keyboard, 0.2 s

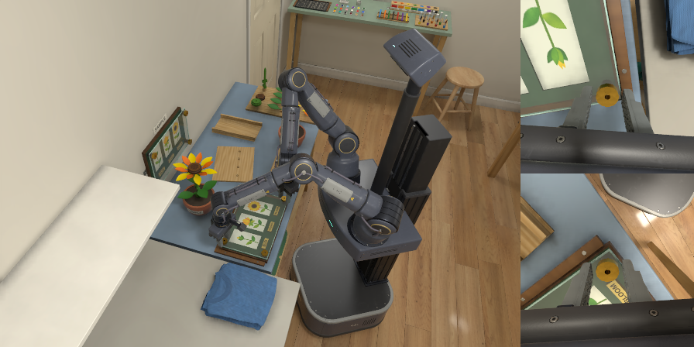R 134 1281 1088, 0 100 0, 64 0 -77, 35. L -114 1280 865, 0 100 0, -56 0 -83, 35. Base. Camera 1335, 2 72 69, 100 -2 0

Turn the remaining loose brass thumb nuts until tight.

R> f1
